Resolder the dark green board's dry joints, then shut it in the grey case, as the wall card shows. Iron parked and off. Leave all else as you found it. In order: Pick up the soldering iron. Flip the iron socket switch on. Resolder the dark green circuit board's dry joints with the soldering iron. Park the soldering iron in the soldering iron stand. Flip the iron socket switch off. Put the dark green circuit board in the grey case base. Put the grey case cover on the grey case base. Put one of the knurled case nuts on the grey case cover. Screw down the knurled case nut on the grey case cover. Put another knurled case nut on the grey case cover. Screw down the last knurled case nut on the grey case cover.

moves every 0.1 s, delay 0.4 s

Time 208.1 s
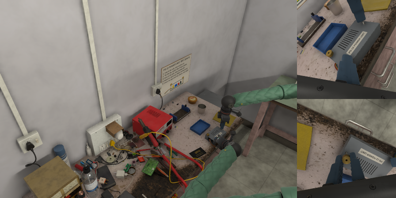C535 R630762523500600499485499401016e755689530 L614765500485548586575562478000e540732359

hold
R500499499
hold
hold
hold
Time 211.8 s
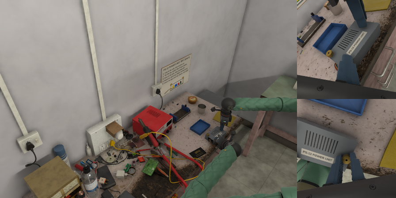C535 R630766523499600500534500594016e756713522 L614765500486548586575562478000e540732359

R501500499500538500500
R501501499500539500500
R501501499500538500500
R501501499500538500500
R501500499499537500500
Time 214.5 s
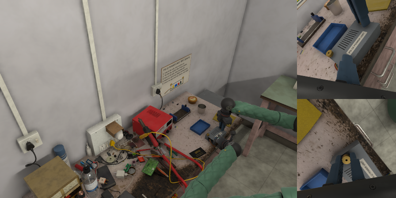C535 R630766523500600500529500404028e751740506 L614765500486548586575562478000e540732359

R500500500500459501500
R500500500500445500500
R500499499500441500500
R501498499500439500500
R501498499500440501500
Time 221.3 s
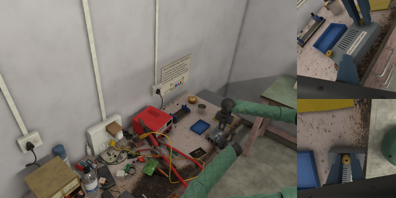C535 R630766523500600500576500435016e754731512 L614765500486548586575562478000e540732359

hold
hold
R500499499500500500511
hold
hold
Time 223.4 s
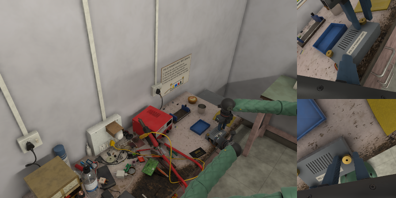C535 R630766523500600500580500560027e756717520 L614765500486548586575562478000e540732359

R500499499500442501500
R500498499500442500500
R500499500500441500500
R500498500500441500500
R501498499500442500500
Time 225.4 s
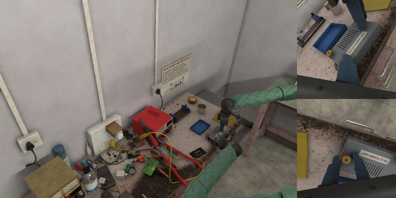C535 R630766523500600499472499404027e754690530 L614765500486548586575562478000e540732359

hold
hold
R500499499500500500496
R500499499500504500500
R500499499500523500500
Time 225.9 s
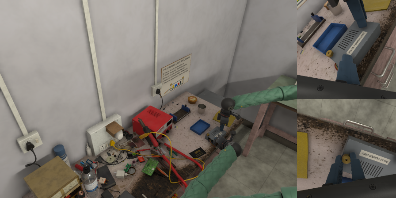C535 R630766523500600500472500404017e754690530 L614765500486548586575562478000e540732359

R500499499500543500500
R500499499500553500500
R500499499500555500500
R500499499500557500500
R500499499500557500500
R500499499500558501500
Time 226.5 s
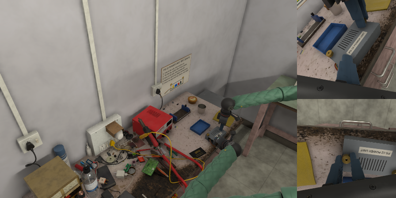C535 R630766523500600500436500423017e755693529 L614765500486548586575562478000e540732359

R500499499500557501500
R500499499500559500500
R500499499500559500500
R500499499500558500500
R500499499500558500500
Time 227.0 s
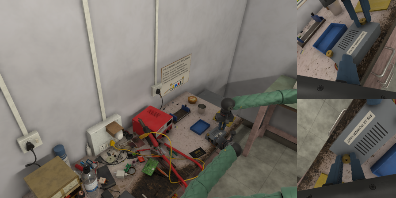C535 R630766523500600500400500504017e755699528 L614765500486548586575562478000e540732359

R500499499500559500500
R500499499500559500500
R500499499500559500500
R500499499500559500500
R500499499500558500500
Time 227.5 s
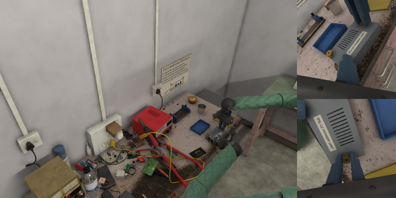C535 R630766523500600500456500590016e756706525 L614765500486548586575562478000e540732359

R500499499500559500500
R500499499500560500500
R500499499500559500500
R500499499500559500500
R500499499500558500500
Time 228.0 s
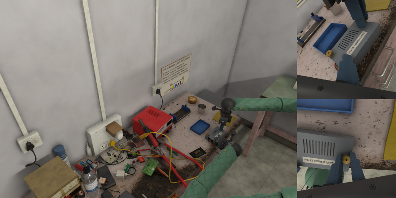C535 R630766523500600500565500576016e756717520 L614765500486548586575562478000e540732359

R500499499500559500500
R500499499500558500500
R500499499500559500500
R500499499500559500500
R500499499500560500500
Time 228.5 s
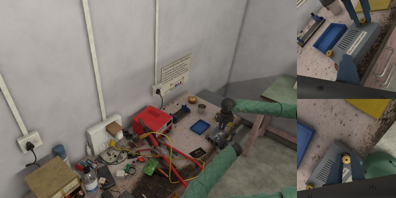C535 R630766523500600500599500489016e755725516 L614765500486548586575562478000e540732359

R500499499499548500500
R500499499499524500500
R500499499500507500500
hold
hold
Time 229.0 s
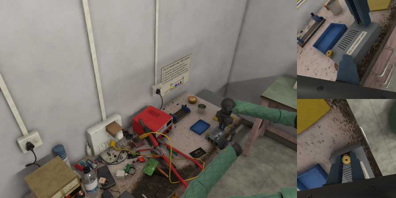C535 R630766523500600501538500407016e752737508 L614765500486548586575562478000e540732359

R500499499500500500511
hold
hold
hold
hold
hold
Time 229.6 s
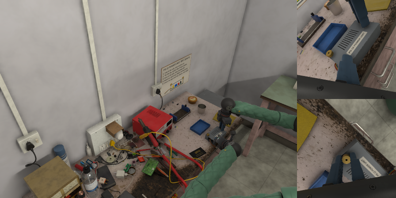C535 R630766523500600500516500401016e751740506 L614765500486548586575562478000e540732359

R500499500500486500500
R500499500500462501500
R501498500500445501500
R501498499500441500500
R501499500500441500500
R500499499500441500500
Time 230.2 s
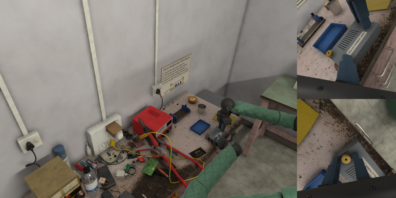C535 R630766523500600500530500405027e751739506 L614765500486548586575562478000e540732359

R501499499500441500500
R500498499500442501500
R500498500500442501500
R500498500500441500500
R500499499500440500500
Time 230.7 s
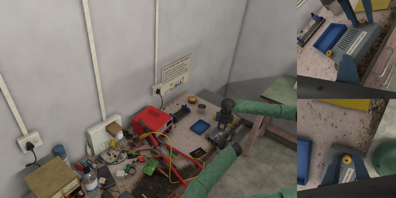C535 R630766523500600500598500481027e755727515 L614765500486548586575562478000e540732359

R500499499500442500500
R501498499500442500500
R501498499500441500500
R500498500500441500500
R500499499500442500500
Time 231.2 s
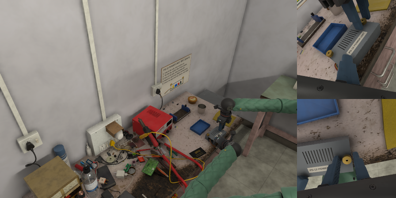C535 R630767523500600500564500576027e756716521 L614765500486548586575562478000e540732359

R500499499500442500500
R500499499500441500500
R501498499499442500500
R500498500499441500500
R501499500500442500500
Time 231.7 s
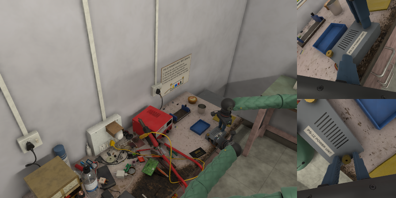C535 R630767523500600500464500593027e756707525 L614765500486548586575562478000e540732359

R500499499500442500500
R501498499500442500500
R500498500500444500500
R500499500500444500500
R500499499500443500500
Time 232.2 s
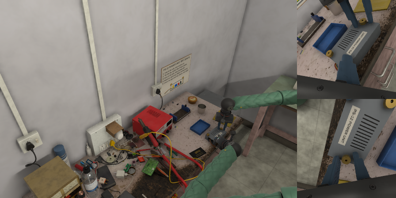C535 R630767523500600500400500503027e755698528 L614765500486548586575562478000e540732359

R501499499500444500500
R500498499500448500500
R500498499500466500500
hold
R501499500500498500500
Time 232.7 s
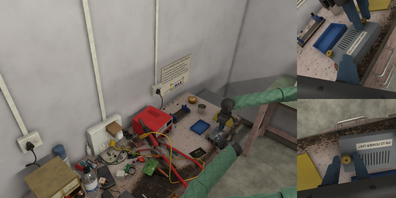C535 R630767523500600500437500423027e755693529 L614765500486548586575562478000e540732359

hold
hold
R500499499500500500486
hold
hold
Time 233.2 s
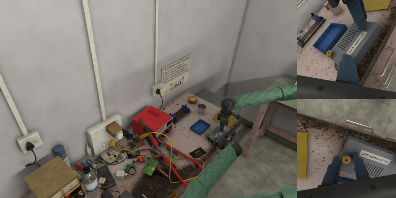C535 R630766523500600500472500404027e754690530 L614765500486548586575562478000e540732359

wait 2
R500499499500500500496
R500499499500504500500
R500499499500523500500
R500499499500544500500
R500499499500554500500
R500499499500555500500
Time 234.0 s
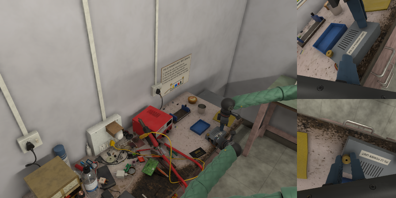C535 R630766523500600500472500404017e754690530 L614765500486548586575562478000e540732359

R500499499500555500500
R500499499500556500500
R500499499500557500500
R500499499500559500500
R500499499500558500500
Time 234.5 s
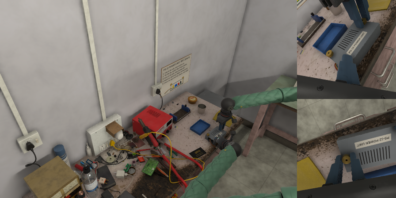C535 R630766523500600500416500446017e755694529 L614765500486548586575562478000e540732359

R500499499500558500500
R500499499500559500500
R500499499500558500500
R500499499500559500500
R500499499500558500500
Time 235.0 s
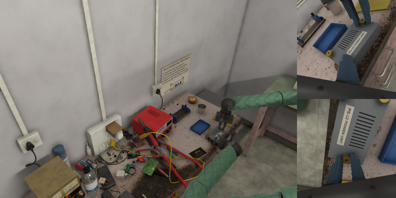C535 R630766523500600500411500545017e756701527 L614765500486548586575562478000e540732359

R500499499500559500500
R500499499500558500500
R500499499500559500500
R500499499500559500500
R500499499500559500500
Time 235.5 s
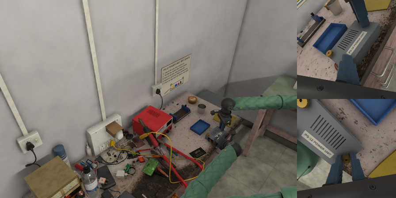C535 R630766523500600500497500600017e756709524 L614765500486548586575562478000e540732359

R500499499500558500500
R500499499500558500500
R500499499500559500500
R500499499500559500500
R500499499500559500500
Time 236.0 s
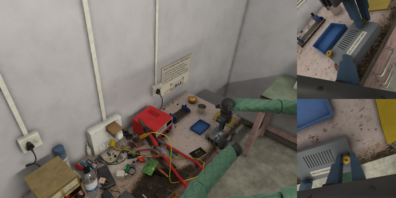C535 R630766523500600500591500542016e756721518 L614765500486548586575562478000e540732359

R500499499499558500500
R500499499499560500500
R500499499499561500500
R500499499500549500500
R500499499500525500500
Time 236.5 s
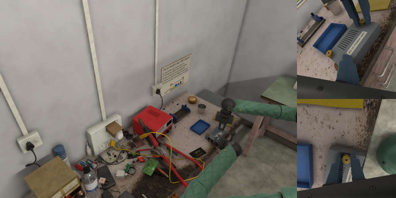C535 R630766523500600500586501449016e754729513 L614765501486548586575562478000e540732359

hold
hold
R500499499500500500511
hold
hold
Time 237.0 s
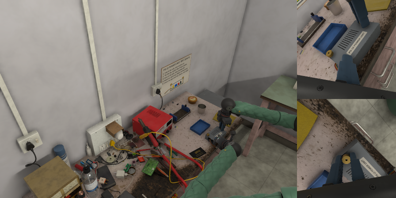C535 R630766523500600500517500401016e752740506 L614765501486548586575562478000e540732359

hold
R501499500500496500500
R501498500500475500500
R500498500500452500500
R500498500500441500500
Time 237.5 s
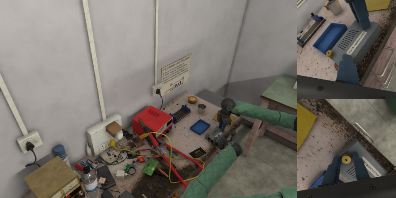C535 R630767523500600500517500401027e751740506 L614765500486548586575562478000e540732359

R501499499500441500500
R501498499500441500500
R501498499500442500500
R500498500500440500500
R500499499500440501500
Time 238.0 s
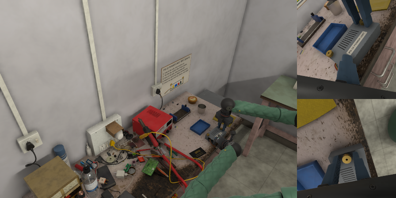C535 R630767523500600500567500425027e753732511 L614765500486548586575562478000e540732359

R501499499500441501500
R501498499500441500500
R500498500500441500500
R500499500500441500500
R500498499500440500500
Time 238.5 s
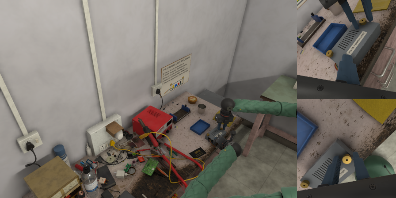C535 R630767523500600500595500533027e756719519 L614765500486548586575562478000e540732359

R500498499500441500500
R500498499500442500500
R500498499500441500500
R500498499500441500500
R501499500500442500500
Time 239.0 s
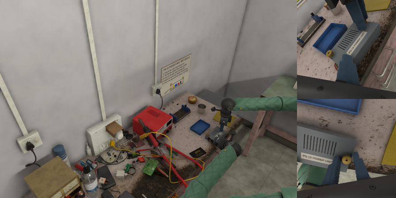C535 R630766523500600500517500599027e756709524 L614765500486548586575562478000e540732359

R500499500500442500500
R501499499500441500500
R500498499500441500500
R500498499500443500500
R500498500500444500500
